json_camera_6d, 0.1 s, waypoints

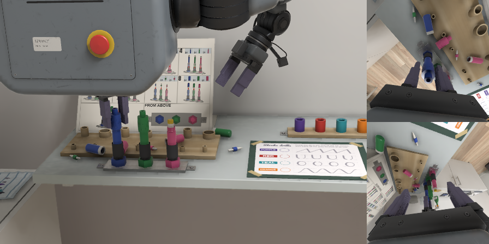R 121 -97 1543, -55 83 8, 32 30 -90, 94. L -176 -4 1514, 4 94 34, 82 -23 53, 39. Base. Camera 621, -4 -94 -33
{"right": {"position": [0.121, -0.097, 1.543], "rotation": [0.769, 0.471, 0.433, 0.320, 0.304, -0.897], "gripper": 0.094}, "left": {"position": [-0.176, -0.004, 1.514], "rotation": [-0.572, -0.252, 0.780, 0.819, -0.225, 0.528], "gripper": 0.039}, "base": [0.000, 0.000, 0.000]}

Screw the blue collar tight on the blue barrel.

{"right": {"position": [0.120, -0.097, 1.542], "rotation": [0.769, 0.471, 0.433, 0.320, 0.304, -0.897], "gripper": 0.094}, "left": {"position": [-0.176, -0.004, 1.515], "rotation": [-0.990, -0.012, 0.141, 0.137, -0.339, 0.931], "gripper": 0.039}, "base": [0.000, 0.000, 0.000]}
